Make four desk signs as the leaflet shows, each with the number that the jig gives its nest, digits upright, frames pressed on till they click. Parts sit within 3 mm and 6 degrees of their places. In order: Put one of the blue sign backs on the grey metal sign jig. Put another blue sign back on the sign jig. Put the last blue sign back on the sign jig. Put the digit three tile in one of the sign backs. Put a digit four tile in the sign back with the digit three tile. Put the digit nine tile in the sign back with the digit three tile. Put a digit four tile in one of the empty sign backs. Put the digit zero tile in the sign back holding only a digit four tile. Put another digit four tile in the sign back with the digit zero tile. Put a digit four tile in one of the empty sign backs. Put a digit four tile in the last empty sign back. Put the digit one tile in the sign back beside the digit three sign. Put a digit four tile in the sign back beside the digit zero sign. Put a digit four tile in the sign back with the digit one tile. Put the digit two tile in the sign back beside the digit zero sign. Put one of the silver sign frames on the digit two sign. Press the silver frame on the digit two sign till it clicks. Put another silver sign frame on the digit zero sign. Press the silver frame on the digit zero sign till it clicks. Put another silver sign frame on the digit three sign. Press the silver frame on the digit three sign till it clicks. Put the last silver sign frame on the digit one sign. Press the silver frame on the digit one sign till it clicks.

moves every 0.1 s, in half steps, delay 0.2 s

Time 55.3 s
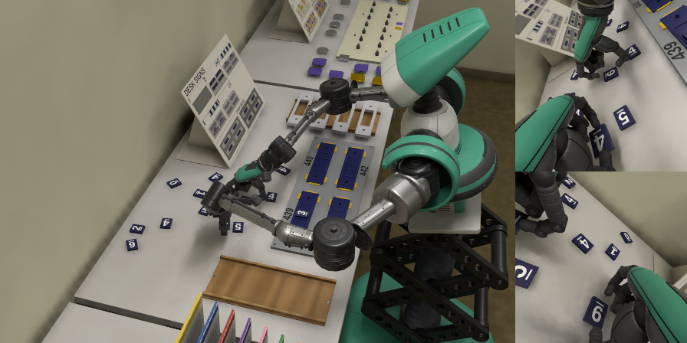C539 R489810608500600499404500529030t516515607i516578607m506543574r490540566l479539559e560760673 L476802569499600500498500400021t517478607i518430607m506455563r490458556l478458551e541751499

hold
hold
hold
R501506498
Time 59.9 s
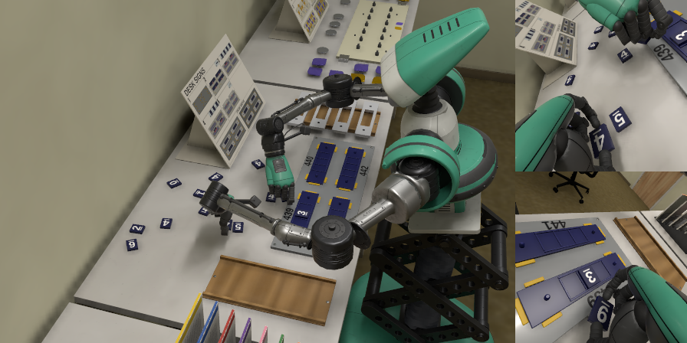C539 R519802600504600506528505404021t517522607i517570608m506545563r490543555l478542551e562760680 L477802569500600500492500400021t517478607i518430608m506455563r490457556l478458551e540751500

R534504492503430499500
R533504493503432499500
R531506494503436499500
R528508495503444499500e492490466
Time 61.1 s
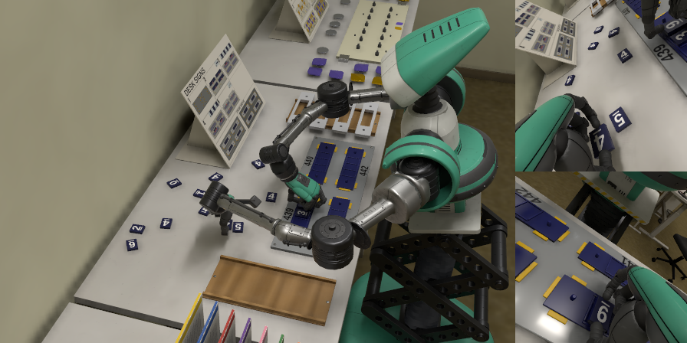C539 R533808596496599511596507472021t517522607i517570608m506545563r490543555l478542551e557756662 L477802569500600500492500400021t517478607i518430608m506455563r490457556l478458551e540751500

R502498501504500500500
R501500503508500502500
R499504502506498501500
R500506500
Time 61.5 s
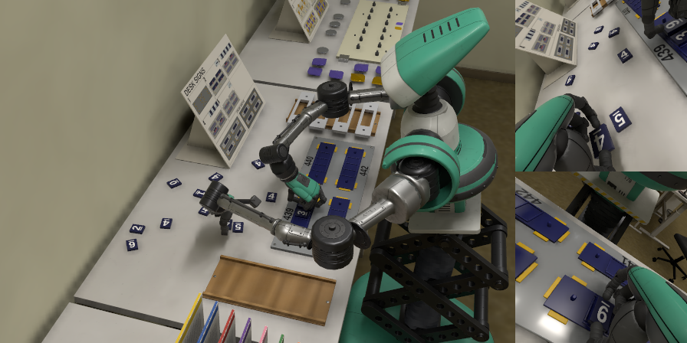C539 R533808596496599513596507472021t517522607i517570608m506545563r490543555l478542551e556756662 L477802569500600500492500400021t517478607i518430608m506455563r490457556l478458551e540751500

R503506495498500499500
R504504493494500499500
R505504496484500496500e502500517
R502506501476500494500e504496530
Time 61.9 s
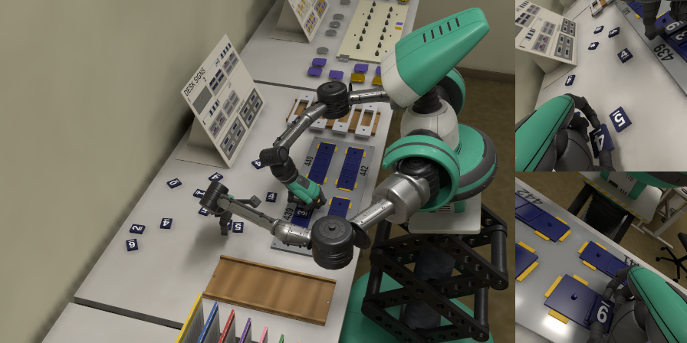C539 R533809596496599514596508472021t517522607i517570608m506545563r490543555l478542551e556756661 L477802569500600500492500400021t517478607i518430608m506455563r490457556l478458551e540751500

R501504503482500495500
R499502502492500498500
hold
R500500500
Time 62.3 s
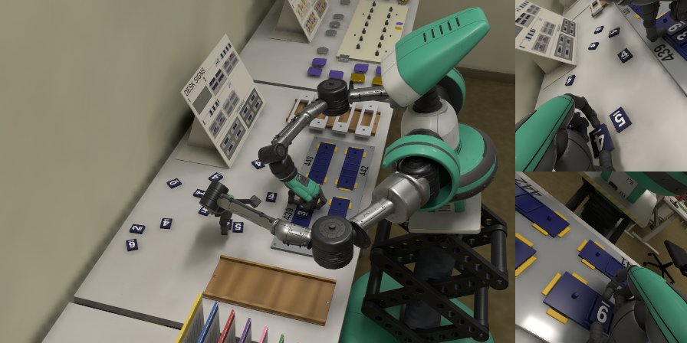C539 R533810596498600502596502472021t517522607i517570608m506545563r490543555l478542551e557756664 L477802569500600500492500400021t517478607i518430608m506455563r490457556l478458551e541750500

hold
Rt499504499i501496499
R500498500t500501500i500499500
R500496500t500499500i500501500
Rt500498500i500502500
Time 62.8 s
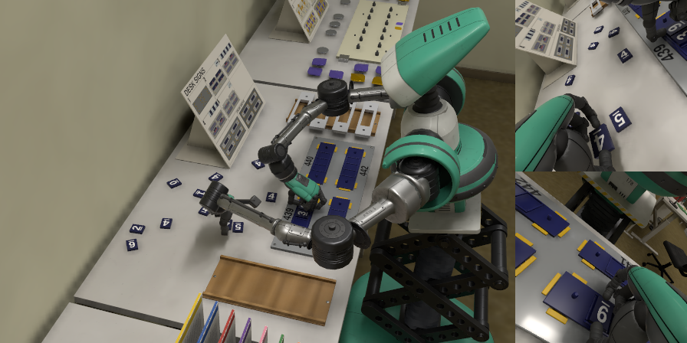C539 R533810596499600502596502472021t517522607i517570608m506545563r490543555l478542551e557756664 L477802569500600500492500400021t517478607i518430608m506455563r490457556l478458551e540750500

R502490501t500497500i500503500
R501478503t500497500i500504500m500500501
R496470516500504500500t499496500i499506500m500499505r500499502l500499501
R488470539498510499500m500500506r500498506l500498505
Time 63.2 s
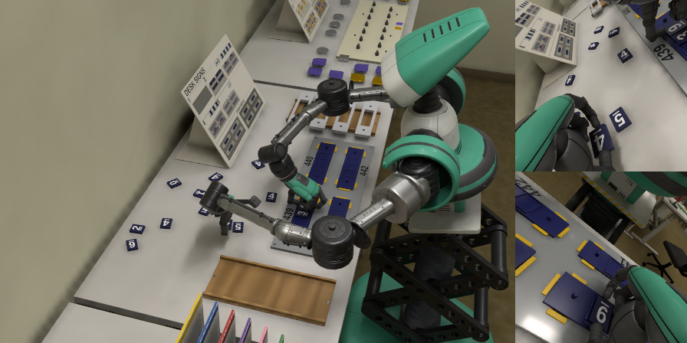C539 R533809596499600502596502472024t517520607i517572608m506545563r490543555l478542551e557756665 L477802569500600500492500400021t517478607i518430608m506455563r490457556l478458551e540750500

R479478566498516499500m500500506r500498504l500498504
R470484591497520501500m500500506r500499506l501499506e518488574
R464492610497526501500m500499505r500499505e526490585
R458496625497530501500l501500504e534492587
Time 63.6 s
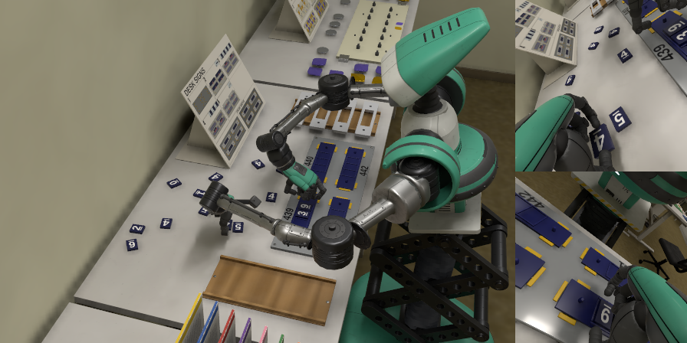C539 R530803605499600501594502465030t516516607i516578608m506544570r490541560l478540555e559753675 L477802569500600500492500400021t517478607i518430608m506455563r490457556l478458551e541750500

R459502626498530499500r500500502l500500502e537500578
R461506620498528499500r500500501e535500565
R469518602500524500500r500500501e528504548
R473526581500518500500
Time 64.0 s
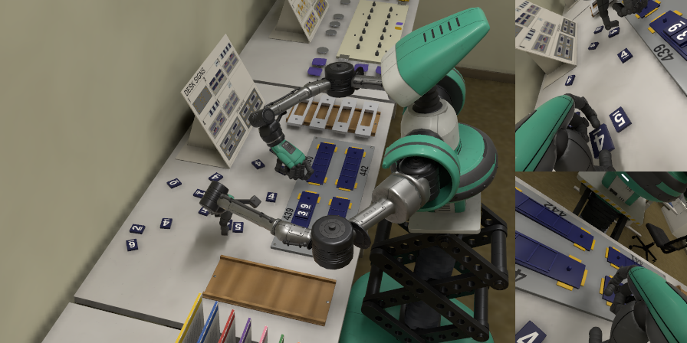C539 R523802626498600499586501449030t516516607i516578608m506543574r490540565l479539559e565752688 L477802569500600500492500400021t517478607i518430608m506455563r490457556l478458551e541750500

R482530552500512500500
R492532527
R497526510
hold
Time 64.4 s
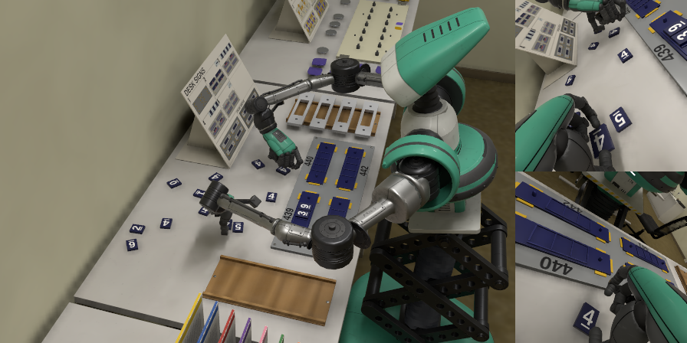C539 R518807644498600498578500438030t516516607i516578608m506543574r490540566l478539559e570754695 L477802569500600500492500400021t517478607i518430608m506455563r490457556l478458551e541750500

hold
hold
hold
hold
R500506500
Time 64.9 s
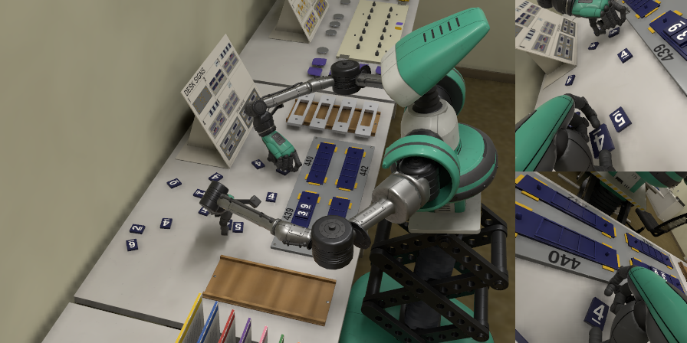C539 R518810645498600499578501437030t516516607i516578608m506543574r490540566l478539559e570755695 L477802569500600500492500400021t517478607i518430608m506455563r490457556l478458551e540750500

R499512502
R501516503
R500514500
hold
hold
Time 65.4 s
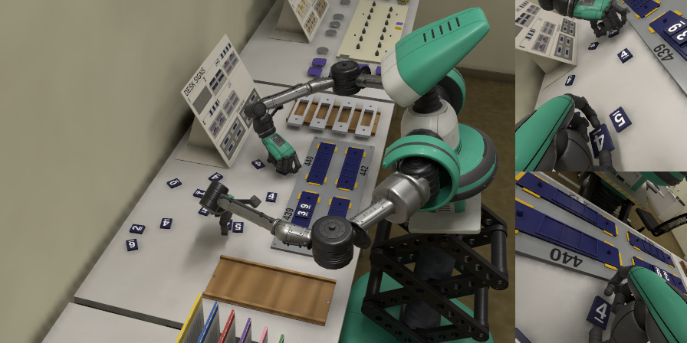C539 R518813645498600499578501437030t516516607i516578608m506543574r490540566l478539559e570757695 L477802569500600500492500400021t517478607i518430608m506455563r490457556l478458551e540750500

R500500500
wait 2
Rt500504499i500496500
hold
Ri501495500
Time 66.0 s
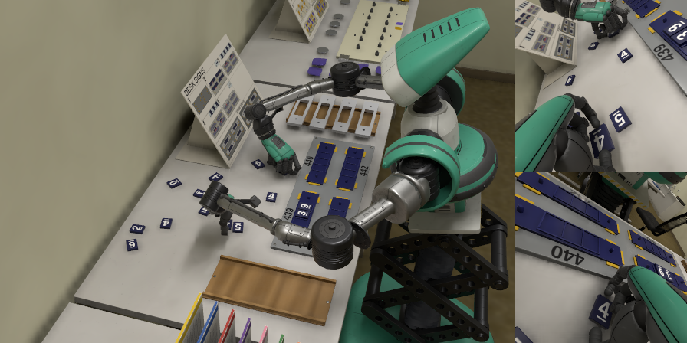C539 R518814645498600499578501437030t516516607i516578608m506543574r490540566l478539559e570757695 L477802569500600500492500400021t517478607i518430608m506455563r490457556l478458551e540750500

Rt501504500i501495500
Ri501495500
Ri500495500
Rt499500500i500498499
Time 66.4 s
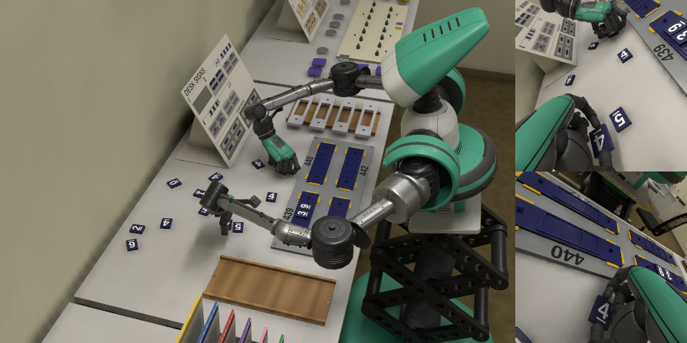C539 R518814645498600499578501437022t517521607i517571608m506543574r490540566l478539559e570757695 L477802569500600500492500400021t517478607i518430608m506455563r490457556l478458551e540750500

Rt500503499i501496498m500500498r500500498l501500498
Rt500507498i501493497m500500497r500500497
Rm500500497r500500497l501500497
R502492501500502500500t500508497i501491497m500500497r500500497 L507498499500504500500
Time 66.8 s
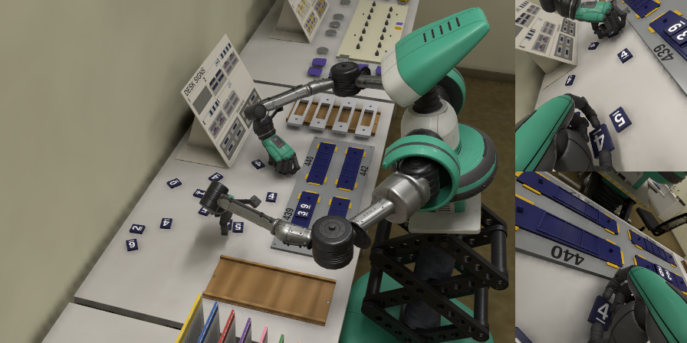C539 R518814645498600499578501437020t517521607i517570608m506543573r490540565l479539558e570757695 L477802569500600500492500400021t517478607i518430608m506455563r490457556l478458551e541750500

R502478501m500500497r500500497l500500498 L517498503501510498500
R500466500500508500500m500500497r500500497l500500498 L532498504501518498500
R501460498502522501500m500500497r500500497l500500498 L548498508501528498500
R503464499503538499500e518482529 L565498511500538496500
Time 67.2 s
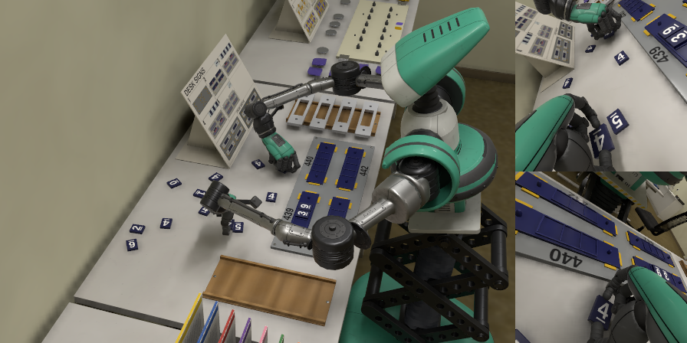C539 R518811645498600499577501436020t517522607i517570608m506543569r490540561l479539556e570756695 L479802569500600500487500401021t517478607i518430608m506455563r490457556l478458551e541750500

R505470498503550499500m500500497r500501497l500501498e525484537 L584498514501550494500
R504478500504560497500e532490541 L599498516501558494500
R504484497504566497500e538498542 L609498517500564491500
R504486497504570497500m500501498r499501499l500501498e540494543 L615496520500568491500
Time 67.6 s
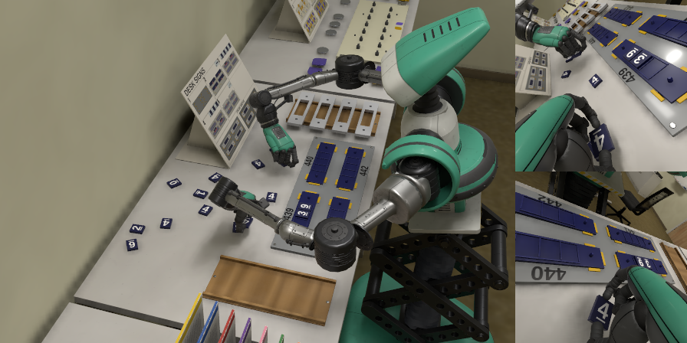C539 R518804645499600502552502415020t517522607i517570608m506543565r490541557l479540553e575753702 L495802572503600500455502411021t517478607i518430608m506455563r490457556l478458551e542751498

R504490497502570497500e543492542 L618496522499570490500
R504494500502570497500e545492539 L615498520498570492500
R503496499502572497500m500501500r500502499 L607498518497564494500
R504498497502572497500 L594498516497556494500
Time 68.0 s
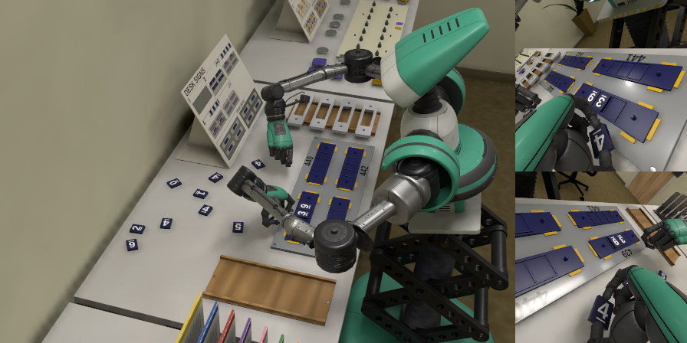C539 R519802645503600503513503401020t517522607i517570608m506544563r490542556l478541551e581752708 L515801575507600497423504436021t517478607i518430608m506455563r490457556l478458551e542752498

R505500498502572497500 L581500515497546494500
R503498499502570497500e537482528 L560498511498536495500
R503498499499572497500 L544500508497526496500e488500514
R503498499499572497500 L526500503499516497500
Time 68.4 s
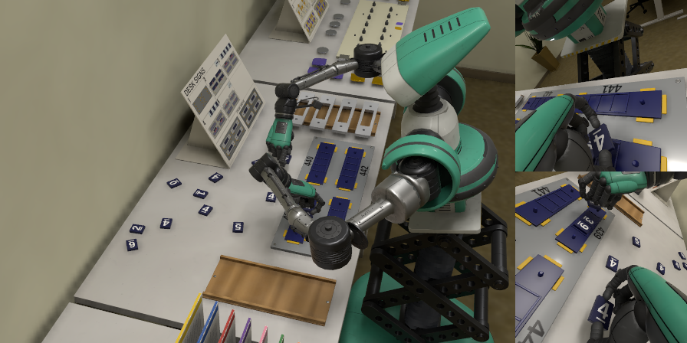C539 R519801645507600502464504407021t517522607i517570608m506545563r490543556l478541551e590750714 L533801577508599492405506468021t517478607i518430608m506455563r490457556l478458551e539753502

R504498500499572497500 L512498502
R504500500499570497500
R503500499497566496500
R501498498497558498500
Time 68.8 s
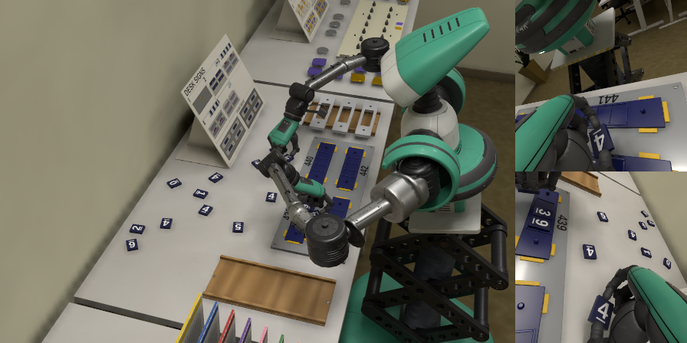C539 R520801645509600497425505434021t517522607i517570608m506545563r490543556l478541551e596747718 L538801578509599491403507477021t517478607i518430608m506455563r490457556l478458551e538753504

R502498501498548499500
R502500501499538497500e498494499
R502500501499526497500
R500498500500516500500
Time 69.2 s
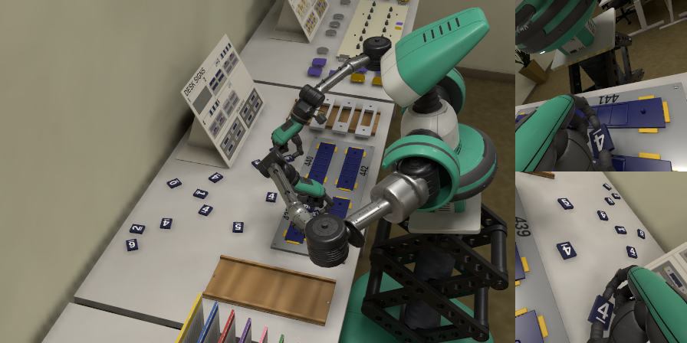C539 R521801644508599491405505469021t517522607i517570608m506545563r490543556l478541551e598746719 L538801578509599491403507477021t517478607i518430608m506455563r490457556l478458551e538753504

hold
hold
hold
B500502497
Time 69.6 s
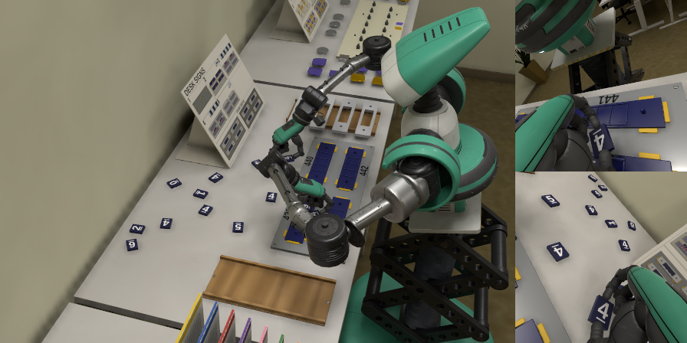C539 R520801644508599490403505476021t517522607i517570608m506545563r490543556l478541551e598746719 L538801578509599491403507477021t517478607i518430608m506455563r490457556l478458551e538753504

B498509487
B496518472
B493528456
B492536444
B491543433
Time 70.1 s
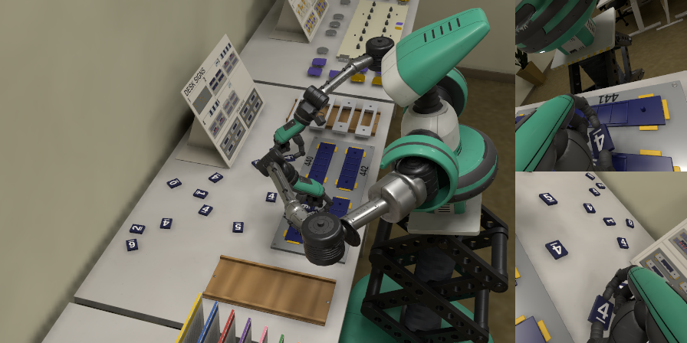C539 R522801645508599489402505479021t517522607i517570608m506545563r490543556l478541551e602746717 L537801578509599490402507481021t517478607i518430608m506455563r490457556l478458551e535753504

B491547426
B490550421
B490551420
R501500498 B490549423
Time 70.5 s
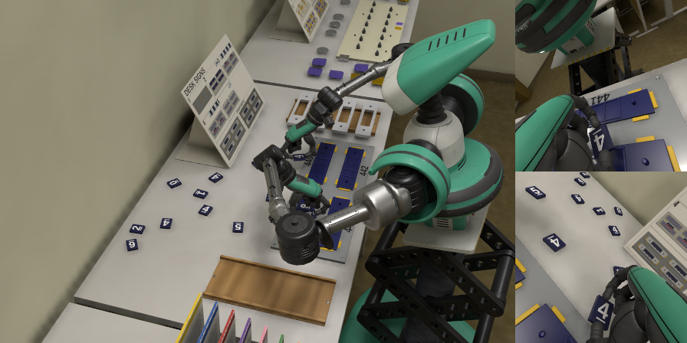C539 R531801647505599489400505497021t517522607i517570608m506545563r490543556l478541551e622746704 L534801578507599489400507498021t517478607i518430608m506455563r490457556l478458551e519753506

B491545430
B491539439
B493531450
B495522465
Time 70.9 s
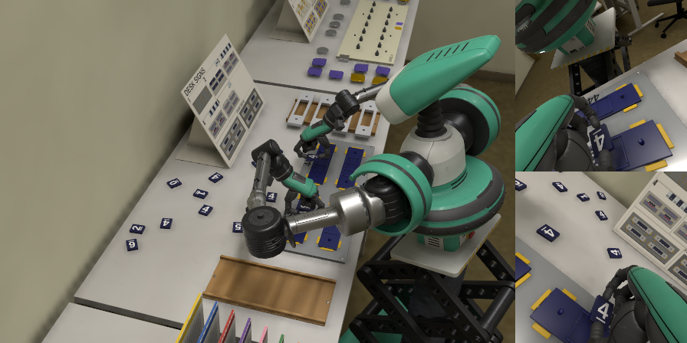C539 R543801646503599488402505520021t517522607i517570608m506545563r490543556l478541551e646746679 L530801579504599488403507521021t517478607i518430608m506455563r490457556l478458551e497753513

B497512481
hold
hold
hold
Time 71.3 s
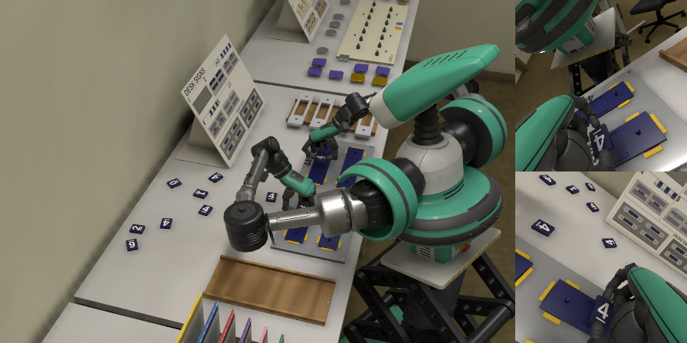C539 R547801646502599488404505528021t517522607i517570608m506545563r490543556l478541551e652746672 L528801580503599488405507529021t517478607i518430608m506455563r490457556l478458551e491753516

hold
hold
hold
hold
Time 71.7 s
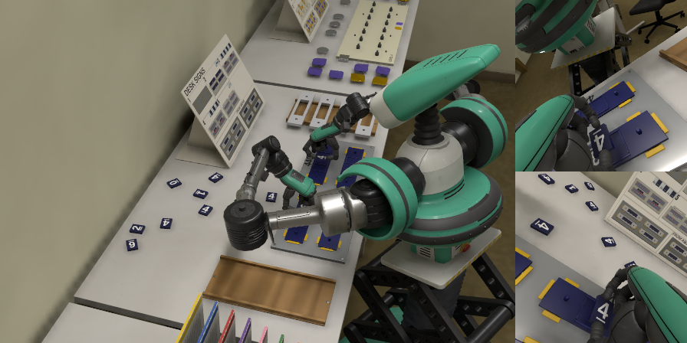C539 R548801646502599487404505528021t517522607i517570608m506545563r490543556l478541551e652746671 L529801580503599488405507530021t517478607i518430608m506455563r490457556l478458551e491753516

R500500500 L500500500
R498508495496500500500 L498508495496498500500
R497516489494498499500 L499516490493498501500
R498522492 L500522491493498501500
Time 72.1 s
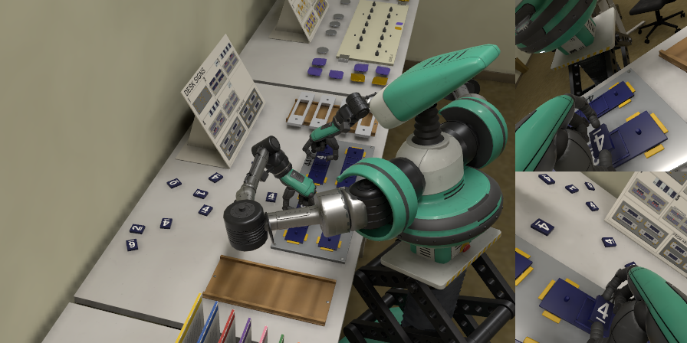C539 R547801646502599487404505528021t517522607i517570608m506545563r490543556l478541551e652746671 L529801580503599488405507530021t517478607i518430608m506455563r490457556l478458551e491753516

R497522496 L500522496
R500520500 L501518498
R501516498 L500514500
R500512500 L500512500
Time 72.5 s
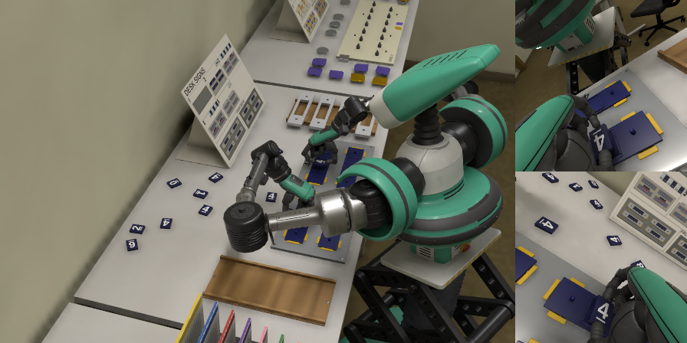C539 R547805645502599485404506527021t517522607i517570608m506545563r490543556l478541551e651748671 L528805579503599484404508528021t517478607i518430608m506455563r490457556l478458551e492754516

R500510500 L500510500
R498508503502500501500 L498506503503500502500
R497504505506500501500 L496504507508500502500
R498504503516500504500 L498502503516500504500
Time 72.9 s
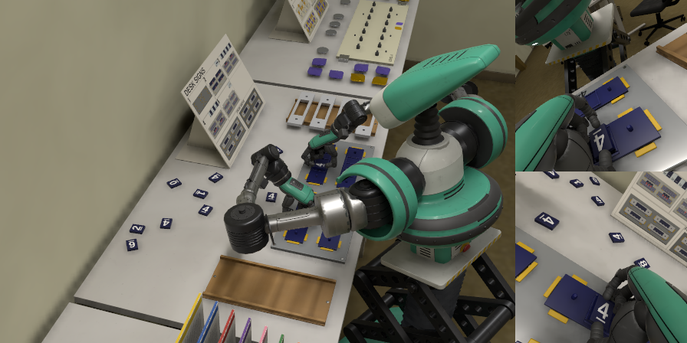C539 R547808645502599485404506527021t517522607i517570608m506545563r490543556l478541551e650749671 L528808579503599484404508528021t517478607i518430608m506455563r490457556l478458551e492755516

R500504500524500506500 L501504498522500505500
R501504498518502505500 L501502498518500505500i500509496
L501502498508500502500
R500502500502500501500
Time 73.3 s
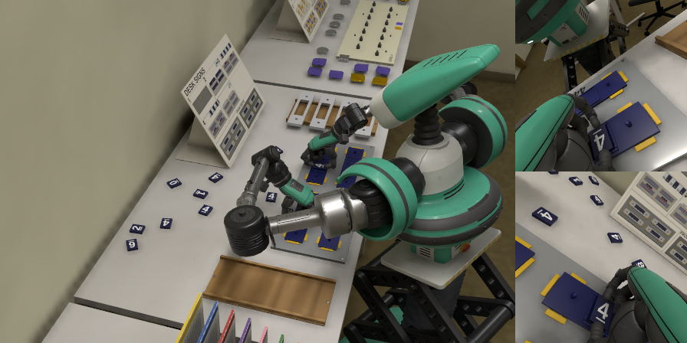C539 R546809646500600494404502528021t517522607i517570608m506545563r490543556l478541551e650749671 L528809580501600493404503528021t517478607i518430608m506455563r490457556l478458551e492755513

hold
hold
hold
R500500500t500504499i501495499 L499498502t500496499i501505499
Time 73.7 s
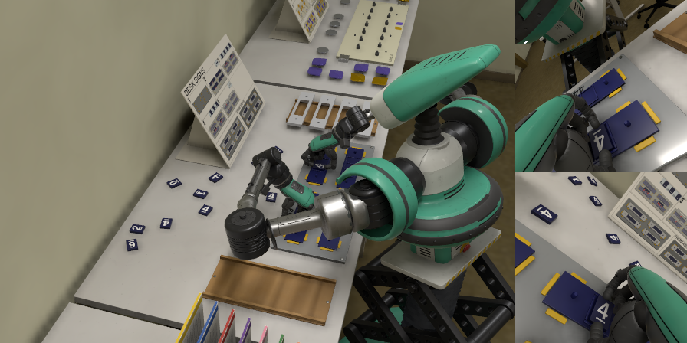C539 R546809646499600498404499528021t517522607i517570608m506545563r490543556l478541551e650750671 L528809579500600497404501529021t517478607i517430608m506455563r490457556l478458551e492754511

R500498500t500499500i500499500 Lt501500500i500501500
R500496500i500501500 L499496502t500501500i500499500
R500494500t500498500i500502500 L500494500t500502500i500498500
R500484500t500498500i500503500 L500484500t499503500i499497500
R497474496500496500500t499497500i499504500m500500501r500499501l500500501 L497476501500496500500t499505500i499494499m500501503r500501502l500501501
R488472489500484500500t499496500i499506500m500499505r500498504l500499503 L482472508500486500500i499494499m500500506r500503503l501503503
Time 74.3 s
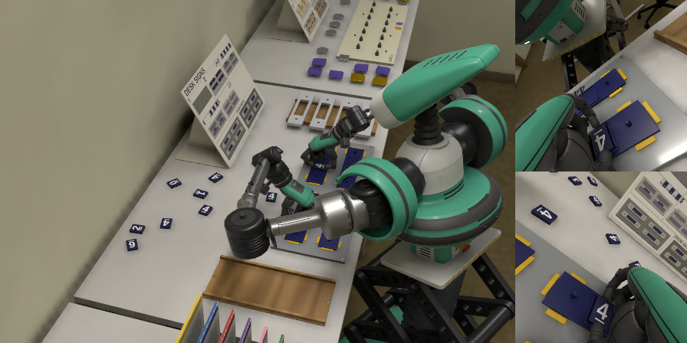C539 R546809646499600498404499528023t517520607i517571608m506545563r490543556l478541551e650750671 L528808580500600497404501529022t517479607i517429608m506455563r490457556l478458551e492754511

R476478477500470500500m500500506r500499503l501497504e474480502 L463476516500474500500t499503500m500500506r500502506l500501504
R463484468500456500500m500500506r500499506l501498505e462484502 L444484526500460500500m500500506r500501504l500501503
R456490460501446498500m500500505 L430490532502450501500m500501505l500501506
R452494455500438500500m500499505 L420494538502442501500m500501504r500500502e502488485
